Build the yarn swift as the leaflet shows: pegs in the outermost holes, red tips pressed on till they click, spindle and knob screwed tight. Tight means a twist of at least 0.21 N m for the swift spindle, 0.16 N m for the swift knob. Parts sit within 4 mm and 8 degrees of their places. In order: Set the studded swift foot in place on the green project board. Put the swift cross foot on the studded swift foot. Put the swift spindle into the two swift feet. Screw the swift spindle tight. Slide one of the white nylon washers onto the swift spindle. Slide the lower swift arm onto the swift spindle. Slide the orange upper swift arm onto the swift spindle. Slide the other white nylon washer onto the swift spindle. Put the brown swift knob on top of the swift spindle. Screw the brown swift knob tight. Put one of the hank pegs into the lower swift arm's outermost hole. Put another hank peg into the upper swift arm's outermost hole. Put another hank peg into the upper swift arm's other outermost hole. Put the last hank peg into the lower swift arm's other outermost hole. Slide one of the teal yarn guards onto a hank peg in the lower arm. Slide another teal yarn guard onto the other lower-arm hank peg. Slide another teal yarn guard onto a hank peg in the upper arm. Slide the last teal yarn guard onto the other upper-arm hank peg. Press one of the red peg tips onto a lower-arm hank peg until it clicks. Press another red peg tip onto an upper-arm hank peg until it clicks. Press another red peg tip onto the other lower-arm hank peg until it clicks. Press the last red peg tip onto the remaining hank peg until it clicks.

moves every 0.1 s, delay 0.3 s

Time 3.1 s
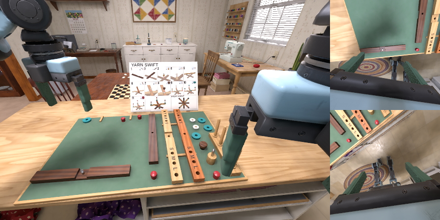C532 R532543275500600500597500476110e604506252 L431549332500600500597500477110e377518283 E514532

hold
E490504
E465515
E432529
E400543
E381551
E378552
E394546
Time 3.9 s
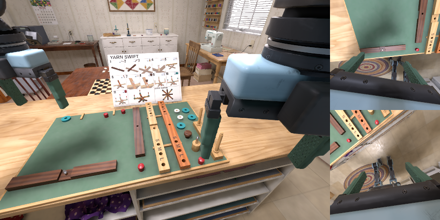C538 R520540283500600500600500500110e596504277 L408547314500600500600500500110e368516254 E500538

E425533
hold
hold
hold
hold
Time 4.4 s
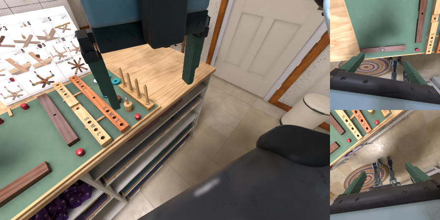C551 R491536289500600500587500549110e559500322 L378542261500600500587500550110e372511189 E471551

hold
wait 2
R500497500e492511506 L500497500e496509504
R500490499e479526514 L501490500e492520512
R500484500501500500500e470530514 L500484500500500500500e493514512
R500482501e476517508 L499482500e498496506
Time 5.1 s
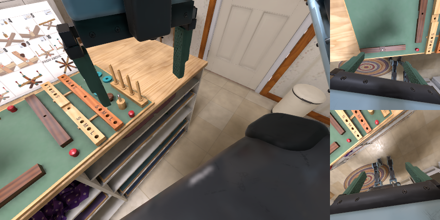C552 R490535289500600500586500551110e556502324 L377541259500600500586500551110e372513187 E470551

R500485501e490500502 L500484500e501487502
R500493500 L500492500e501491501
R500499500499500500500
hold
L500500500
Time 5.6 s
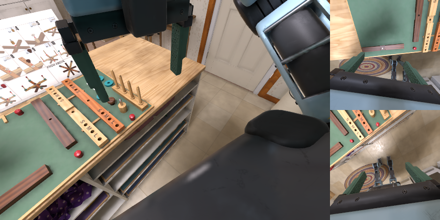C551 R488536291500600500586500551110e545516330 L376542261500600500586500551110e370521193 E470551

hold
hold
B501502502
B503505506
B506510511
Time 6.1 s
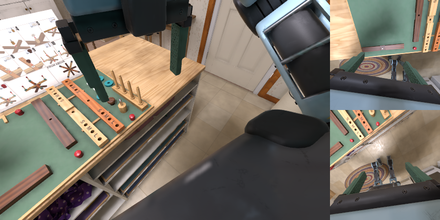C552 R488535291500600499586501551110e546516330 L376542261500600500586500551110e370521192 E470551

B509515517
B511520522
B513524527
R499500500 B515528531
B517531534
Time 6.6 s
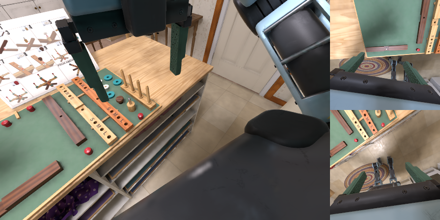C552 R488536291500600499586501551110e546516330 L376542261500600500586500551110e370521192 E470551

B519533537
B520535539
B520537541
B520538542
B520537542
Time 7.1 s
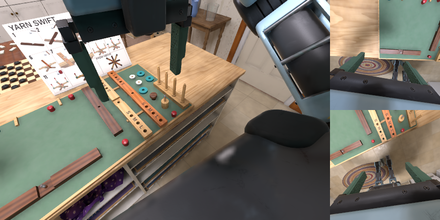C552 R488536291500600499586501551110e546516330 L376542261500600500586500551110e370521192 E470551

B520537541
B520536540
B519534538
B517531535
B515528532
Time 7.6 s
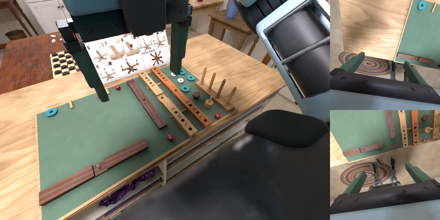C552 R488536291500600499586500551110e546516330 L376542261500600500586500551110e370521192 E470551

B513525528
B512521523
B510516518
B507511513
R502500500500500500500 B504506508
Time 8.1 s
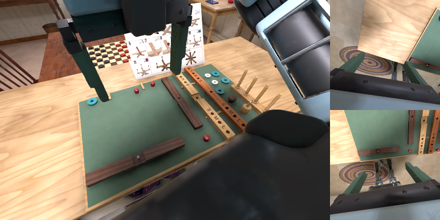C552 R488536291500600499586500551110e546516330 L376542261500600500586500551110e370521192 E470551

hold
hold
hold
hold
hold
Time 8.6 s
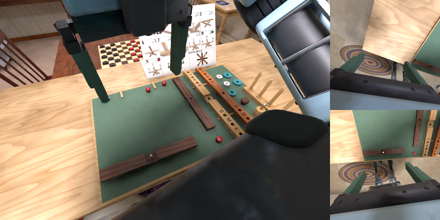C552 R488536291500600499586500551110e546516330 L376542261500600500586500551110e370521192 E470551

R503508502500504500460e510498501 L504510501500505500500e500500497
R508516507500509500460e522496502 L512520503501510500460e500501495
R517522516500513500460e539494501 L525526507502514500460e498505498
R526524524500516500460e554492499 L536529511502517501460e499506506
R532521530500518500500e559493495 L544527513501519501460e499505513
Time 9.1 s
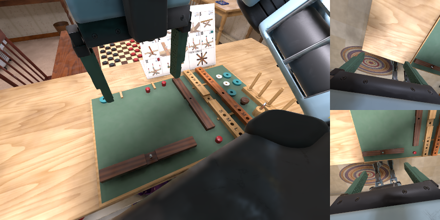C552 R490539293500600500589500545089e550515330 L378546261500600500589500545108e370521191 E470551

R535516532500518501500e555503494 L547522514501519500471e500503518
R536513533500518501500e549513495 L548519514502519499500e503501521
R535512533500518500500e544517494 L548519514502519499500
R535510533500518499500e541514491 L549518514502519500500
R536510533500518500500 L549517514502519500500
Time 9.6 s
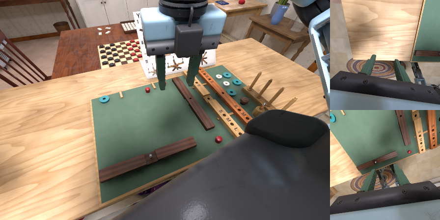C552 R507550309499600500599501514049e579516328 L401559268499600504599500511050e370523199 E470551

R536511533500518500500 L549517513502519499500
R536512532500518500500 L549517514502519499500
R535513532501518499500 L548518514501519499500
R533516531501518499500 L548518514501519499500e517503538
R526520525500516500500 L549517514502519499500
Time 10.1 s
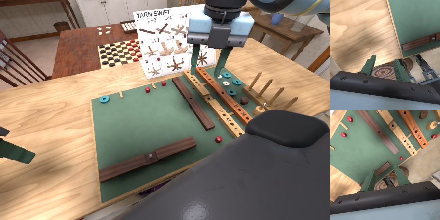C552 R526556327499600499598501480049e600525322 L428569276501600507597501475050e375524217 E470551

R518522517500513500500 L549517513502519499500
R509514508 L549518513502518498500
R503504503501502500500 L548517514502518498500e527508535
R500500500 L548517514502519498500e532509535
R500500500500500500500 L549517513501519499500e533509533
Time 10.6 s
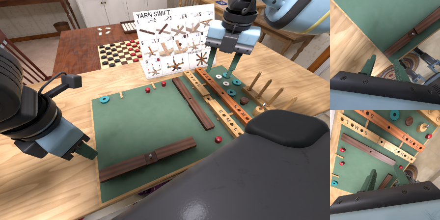C552 R538566339500600499590500456049e610532317 L455580284505600508582500443050e386528239 E470551

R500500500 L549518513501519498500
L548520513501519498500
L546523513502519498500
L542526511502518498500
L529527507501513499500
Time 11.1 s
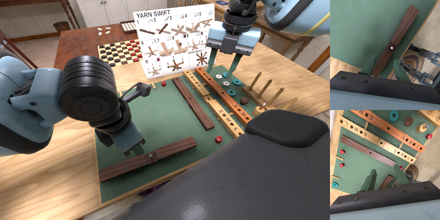C552 R539565339500600500589500455049e610532317 L482589292511599507556499417050e405534257 E470551

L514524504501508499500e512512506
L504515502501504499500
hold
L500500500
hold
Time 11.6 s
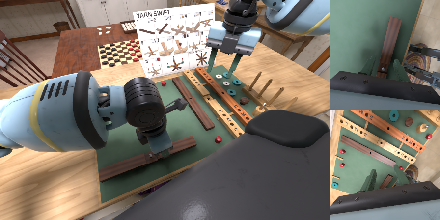C552 R539565339500600500589500455049e610532317 L495602295514599506537500407050e416542263 E470551

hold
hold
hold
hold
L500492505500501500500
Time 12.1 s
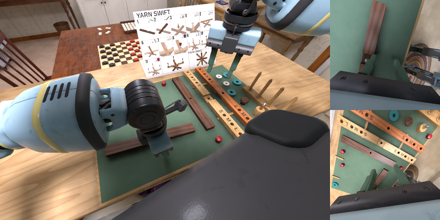C552 R539565339500600500589500455049e610532317 L495602296514599506537500407050e416542263 E470551

L500484512500502500500
L501485524500503500500
L501491534500504500500
L501501537500504501500
L501509533500503500500
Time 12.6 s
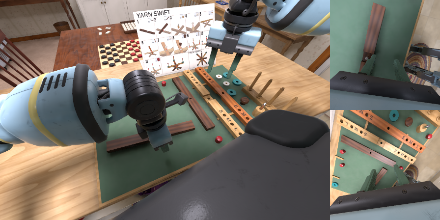C552 R539565339500600500589500455049e610532317 L495597301514599505534500406050e418540264 E470551

L501514521500502500500
L500515508
L500510501
hold
hold
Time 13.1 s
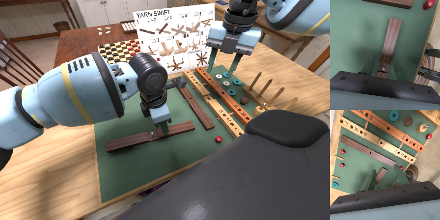C552 R539565339500600500589500455049e610532317 L495601315514599503529499404050e426544267 E470551

hold
hold
L497506496500501500500e496499499
L495513493
L495517493
L497518496
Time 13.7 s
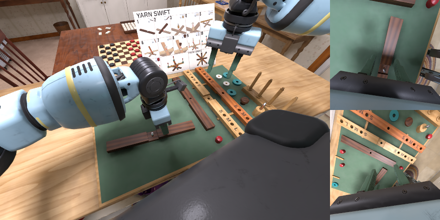C552 R539565339500600500589500455049e610532317 L495603314514599504529500404050e425544267 E470551

L499515498
L500510500
L500505500
L500502500
hold
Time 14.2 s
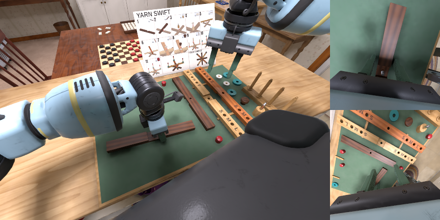C552 R539565339500600500589500455049e610532317 L493611312514599504529500404050e423548266 E470551

hold
hold
L500500500501500500460
L500500500501500500460
L500500500500500500460
L500500500500500500490
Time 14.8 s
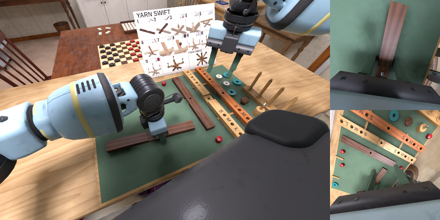C552 R539565339500600500589500455049e610532317 L493612312514599504528500404042e423548266 E470551

L500500500500500500490
L500500500500500500490
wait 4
L500492500
L500484500
L498482501500496500500
L496485502499491500500
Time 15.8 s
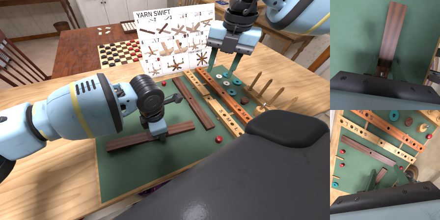C552 R539565339500600500589500455049e610532317 L493611312514599504528500404035e423548266 E470551

L492488505499487500500
L488492508500485500500e494491498
L486496509500484500500
L485497509500483500500
L485499509500483501500
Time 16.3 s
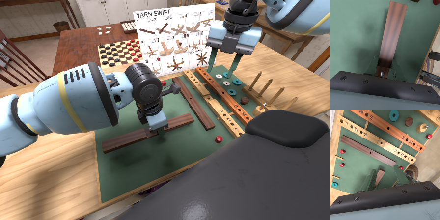C552 R539565339500600500589500455049e610531317 L491603313514599506543500410035e421544265 E470551

L485501509500483501500
L486505508499483500500
L488508506499484500500
L493511504500489500500
L498512502501494500500
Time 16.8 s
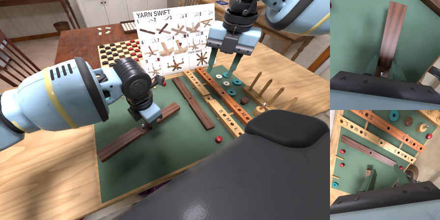C552 R539565339500600500589500455049e610532317 L483603318511599510569500428035e418543264 E470551

L500507500
hold
hold
L500500500499500500500
hold
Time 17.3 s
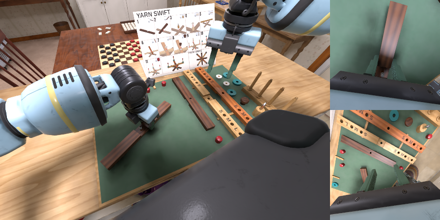C552 R539565339500600500589500455049e610532317 L480608320509599512579500439035e417546263 E470551

L500502500
L500504499
L500506499500499500500
L500506500e500499500
L500505500
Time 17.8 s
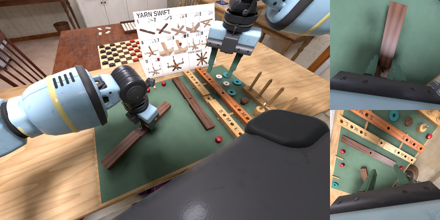C552 R539565339500600500589500455049e610532317 L480609320509599511579500439035e417546264 E470551

L500504500
L500505500
L500505500
L500500500
hold
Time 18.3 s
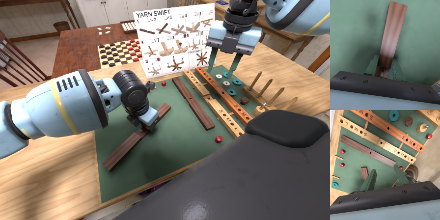C552 R539565339500600500589500455049e610532317 L480612320509599512580500440036e418547264 E470551

hold
hold
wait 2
L500500500500500500515
hold
hold
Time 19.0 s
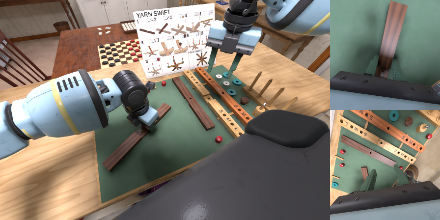C552 R539565339500600500589500455049e610532317 L480611320509599511580500440035e418547264 E470551

hold
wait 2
R496499506500495500500 L500492500
R491499513500489500500 L500483500
R487509518500485500500 L500478500
R486520521500483500500 L497476498499499501500
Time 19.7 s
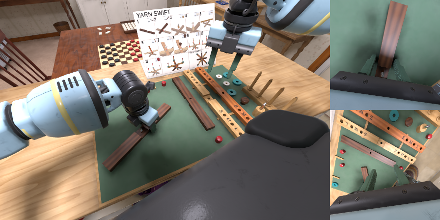C552 R539565339500600500590500456049e610531317 L480611320509599511580500440050e417546264 E470551

R486526522500481500500 L487473490499497501500
R486528521501481500500 L475470482499496501500e474480487
R485528520501482500500 L465473475498495501500e467479481
R486528519501482500500 L461476471498494501500
R487529519500481500500 L459480470498493501500
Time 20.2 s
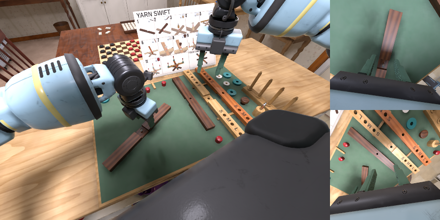C552 R531574349500600499599500486049e602534323 L476598317508599511581500442050e411538261 E470551

R488530518500481500500 L458482469498494501500
R489531516501482500500 L457483469498494501500
R491531514501483500500 L457482469498494501500e467490464
R494527509500487500500e493506503 L457483468497494501500e469488463
R497521504500492500500 L457483468497494501500e473491460
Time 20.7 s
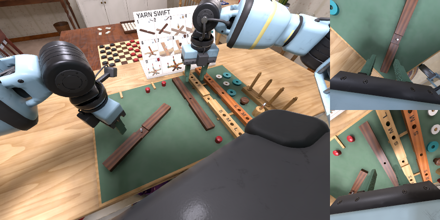C552 R524590360500600499598500521049e594539327 L455586301505599509587500451050e391532245 E470551

R499510501 L457482469498494501500e476492459
L457483469498494501500e477494456
L458482469498494501500e480495455
L458482469498494501500e484496456
L458483469497494501500e486498455
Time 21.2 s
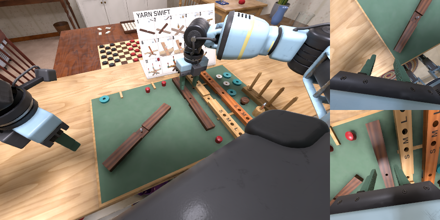C552 R522601363500600500593500537049e591541328 L432576284503600507592500462050e376527222 E470551

R500500501 L457482469498494501500
L457483469498493501500
L457483469497493501500
L457485469497494501500
L458488469498494501500
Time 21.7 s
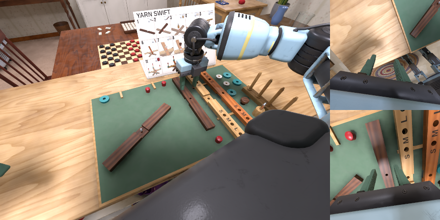C552 R522601363500600500593500537049e591542328 L409566266501600504596500473050e369526197 E470551

L463497473498495501500e500505464
L470505478498495500500
L483506488
R500500500
L500500500500500501500
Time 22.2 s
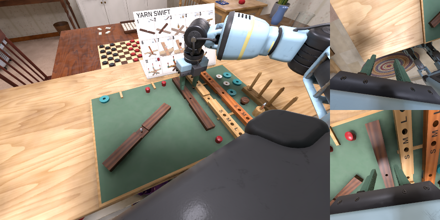C552 R522601363500600500593500537049e591542328 L387561250500600500599500483050e369529178 E470551

hold
R500501500500499500500 L500500500
R500508498
R500517496500499501500
R500522496
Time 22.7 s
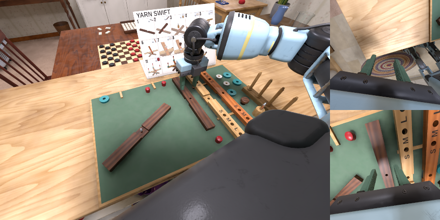C552 R522601363500600500593500537049e591542328 L385562248500600500599500485050e369530176 E470551

R500522497
R499518499
R499512500
R500506500
hold
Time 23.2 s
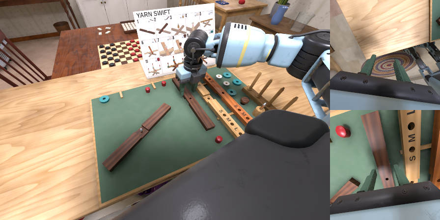C552 R522611361499600500592501539049e592546328 L385562248500600500599500485050e369530176 E470551

hold
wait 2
R500500500501500500460
R500500500501500500460
R500500500500500500460
hold
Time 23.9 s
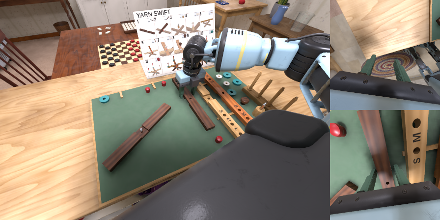C552 R522613361499600500592500539049e592546328 L385562248500600500599500485050e369530176 E470551

hold
R500500500500500500462
hold
hold
hold
